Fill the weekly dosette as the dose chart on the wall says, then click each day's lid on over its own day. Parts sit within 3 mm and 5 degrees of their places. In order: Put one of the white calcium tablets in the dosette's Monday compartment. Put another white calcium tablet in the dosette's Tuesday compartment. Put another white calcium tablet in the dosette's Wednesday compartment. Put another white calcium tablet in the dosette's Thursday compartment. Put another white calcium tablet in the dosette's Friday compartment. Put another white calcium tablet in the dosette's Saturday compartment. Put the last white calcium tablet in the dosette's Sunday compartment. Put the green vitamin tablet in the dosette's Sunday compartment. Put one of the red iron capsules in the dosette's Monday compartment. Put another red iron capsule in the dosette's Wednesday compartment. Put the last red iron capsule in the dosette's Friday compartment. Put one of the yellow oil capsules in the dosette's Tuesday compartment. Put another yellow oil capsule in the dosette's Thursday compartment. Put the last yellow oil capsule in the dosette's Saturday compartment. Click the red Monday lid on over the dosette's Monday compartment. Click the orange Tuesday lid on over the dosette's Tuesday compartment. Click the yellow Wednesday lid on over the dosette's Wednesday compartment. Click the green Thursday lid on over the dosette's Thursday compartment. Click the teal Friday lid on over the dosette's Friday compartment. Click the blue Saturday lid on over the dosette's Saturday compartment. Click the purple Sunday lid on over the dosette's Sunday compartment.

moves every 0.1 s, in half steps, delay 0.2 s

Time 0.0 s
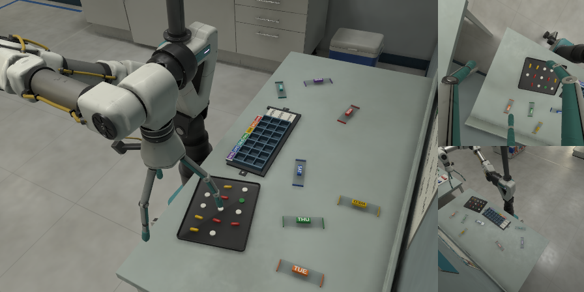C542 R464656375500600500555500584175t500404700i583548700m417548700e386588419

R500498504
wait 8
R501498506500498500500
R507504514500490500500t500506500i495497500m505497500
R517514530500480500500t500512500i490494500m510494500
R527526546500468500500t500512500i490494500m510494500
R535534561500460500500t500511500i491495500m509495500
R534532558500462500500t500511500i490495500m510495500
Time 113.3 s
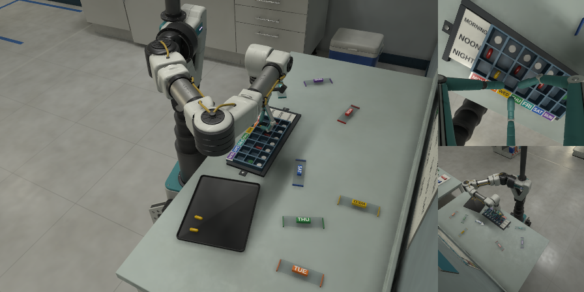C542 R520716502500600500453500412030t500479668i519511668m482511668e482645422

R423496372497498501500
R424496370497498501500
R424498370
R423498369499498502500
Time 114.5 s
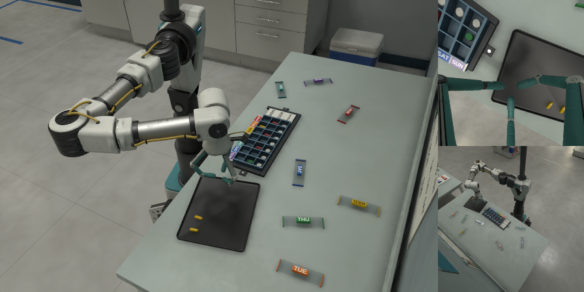C542 R485714440500600501456501410028t500480667i517510668m482510667e397641427

R435508391499498502500e454504535
R450518415
R462528440498498499500
R477532466
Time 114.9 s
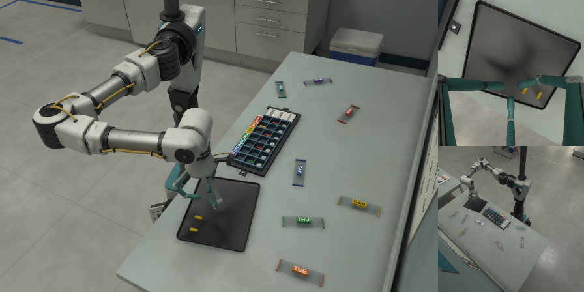C542 R474715421500600501457501410028t500480667i517510668m482510667e386641435

R489528484
R496518495
hold
hold
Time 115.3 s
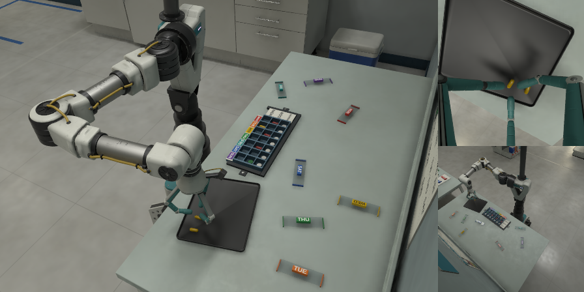C542 R469720413500600501458501409028t500480667i517510668m482510667e383641437

hold
hold
R500512504499498502500
R500528504
R500538504
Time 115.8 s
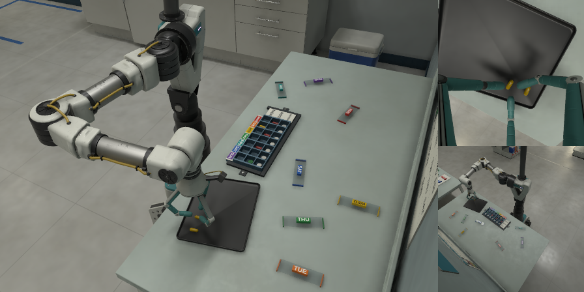C542 R469721413500600500458500409028t500480667i517510668m482510667e383641437

R501536503
R501524503498500499500
hold
hold
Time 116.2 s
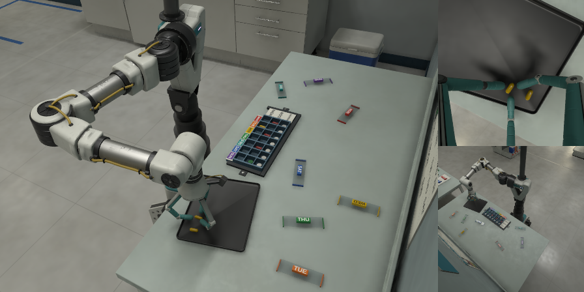C542 R469727413499600500458500409028t500480667i517510668m482510667e384640436

Rt500502501i497498500m503499500
Rt500504501i496497500m504498500
Ri496497500m504498500
Rt500504501i496498500m504497500
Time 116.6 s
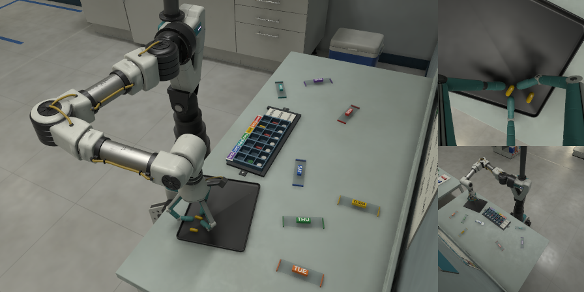C542 R469727413500600500458500409026t500481667i516509668m483510667e384640436

R497502501t500504501i495498500m504497500
Rt500504501i496498500m504498500
Rt500499501i499500500m501500500
Rt500501499i498498498m502499498
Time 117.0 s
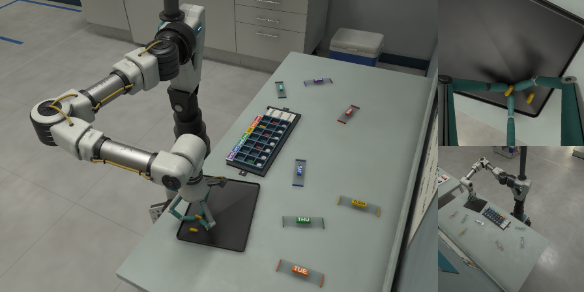C542 R469727413500600500459500409013t500487667i511506667m488507667e384640436

R497500501
R499490502t500502500m502498499
R500478504
R510462521e497506501
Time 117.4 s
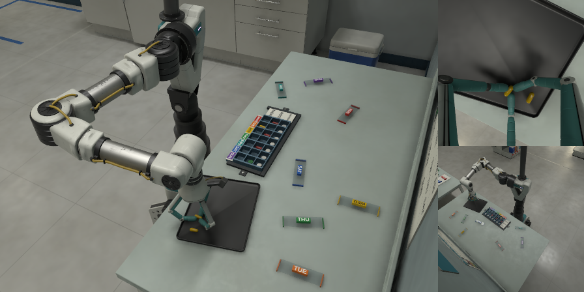C542 R469727413500600500458500409011t500488666i509506667m490506666e384640436

R521448542e505506496
R538436570500502500500e516506486
R550434592e530506476
R558448606t500503498i499497499m500499500
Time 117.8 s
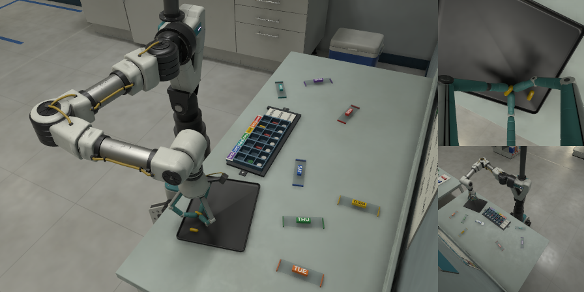C542 R470723415500600499458499409010t500488667i509506667m491506667e384641436

R560466613500502500500
R561482616500504500500
R560492617
R560496617502504501500
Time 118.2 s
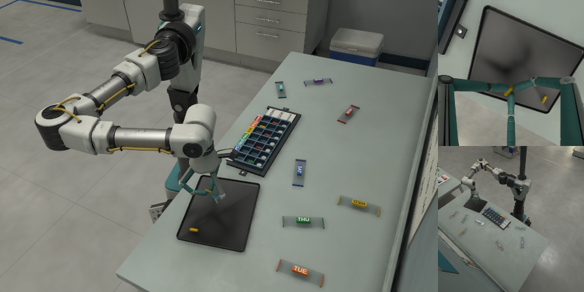C542 R479715429500600499457499409010t500488667i510505667m491506667e390641432

R561498616
R561498616
R561498616501502498500
R561498616501504498500
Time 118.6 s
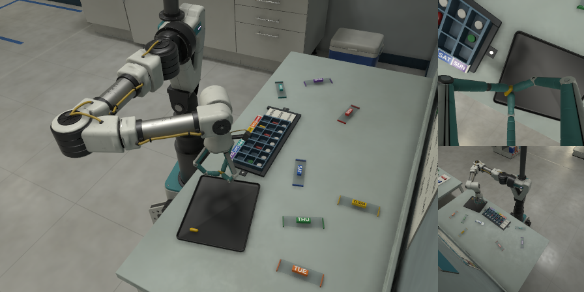C542 R488714447499600499456499410010t500488666i510505667m491506667e403641424

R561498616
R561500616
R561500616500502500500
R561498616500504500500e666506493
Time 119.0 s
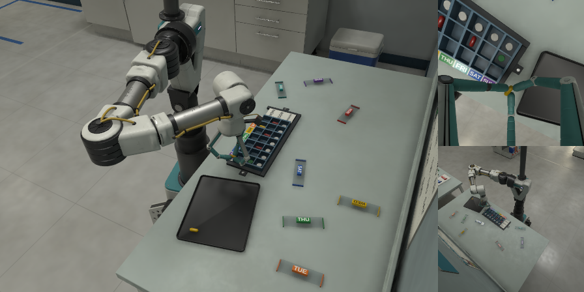C542 R499714466500600499454499411010t500488666i510505667m491506667e431643415

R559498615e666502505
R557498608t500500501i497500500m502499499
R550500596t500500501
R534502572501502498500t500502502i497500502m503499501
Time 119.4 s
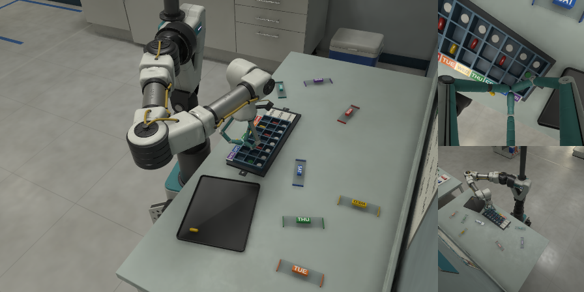C542 R508715481499600499453499412007t500490665i509503666m491505667e452644415

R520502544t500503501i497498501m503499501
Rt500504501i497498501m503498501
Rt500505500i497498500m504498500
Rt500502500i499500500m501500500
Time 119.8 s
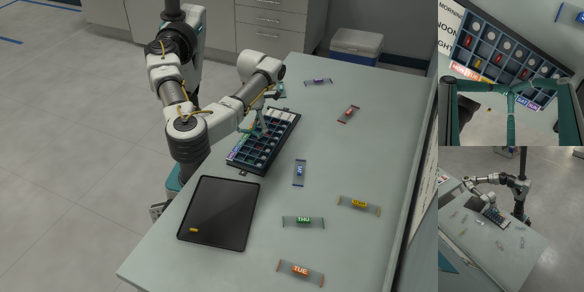C542 R515715493500600499452499412002t500492667i505503667m494504667e471644418

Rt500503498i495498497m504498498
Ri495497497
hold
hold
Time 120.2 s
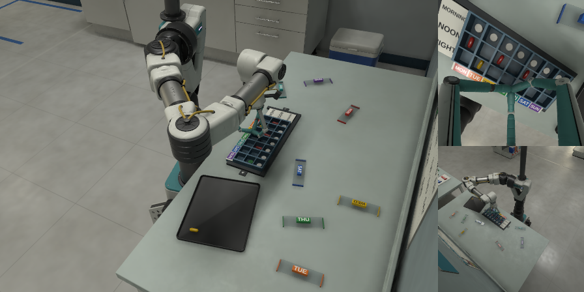C542 R515715494500600500452500412000t500494668i505503668m494503668e471644418

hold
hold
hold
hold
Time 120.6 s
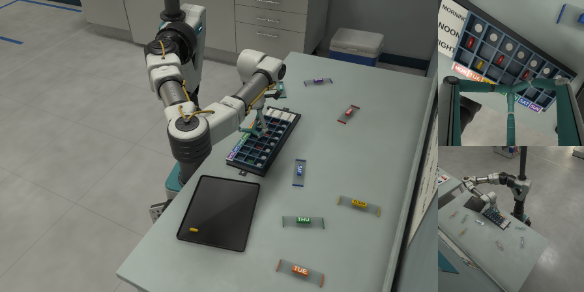C542 R515715494500600500452500412000t500494668i504503668m495503668e471644418

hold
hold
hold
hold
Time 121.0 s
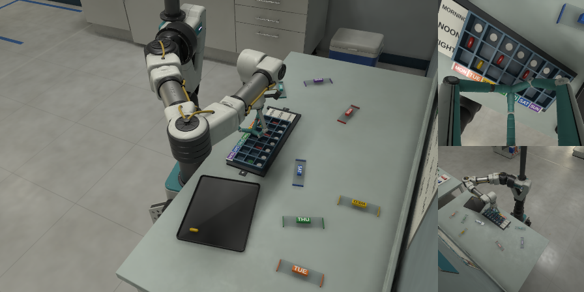C542 R515715494500600500452500412000t500494668i504503668m495503668e471644418

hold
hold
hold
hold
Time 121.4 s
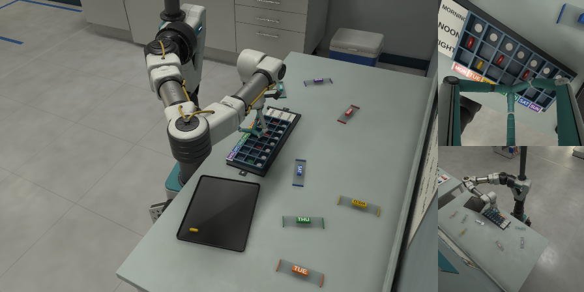C542 R515715494500600500452500412000t500494668i504503668m495503668e471644418

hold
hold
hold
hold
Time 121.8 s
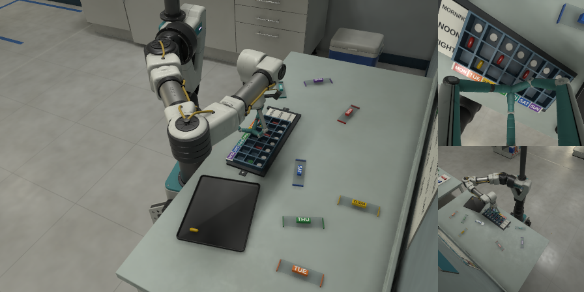C542 R515715494500600500452500412000t500494668i504503668m495503668e471644418

R486494481t500501498i497498498m503498498
R475490458t500496499i502502499m498501499
R459490431t500489500i510506500m491505500
R451492421t500487501i513508500m488507500
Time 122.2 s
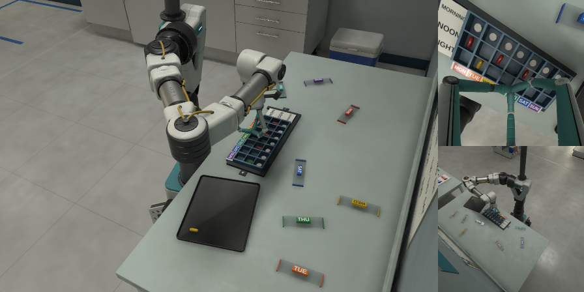C542 R514715493500600500452500412000t500493667i504503668m495503667e471644418

R456496429
R466498445i504502500m496503500
R480498468
hold
